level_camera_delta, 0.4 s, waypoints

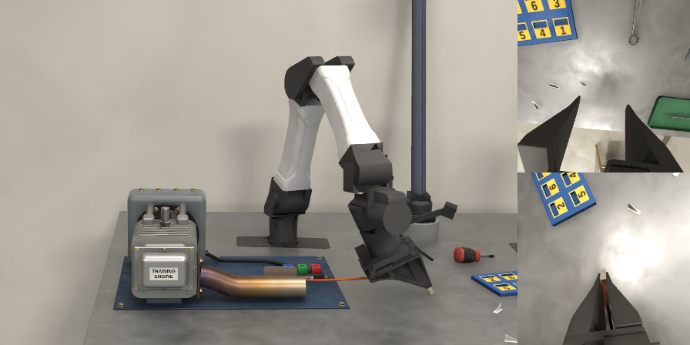R 320 518 1385, 45 89 7, 9 3 -100, 9. L 670 437 1342, 0 100 6, 100 0 2, 75. Camera 547, 1 23 97, 100 -3 0

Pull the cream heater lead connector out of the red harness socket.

R503502495497500499495
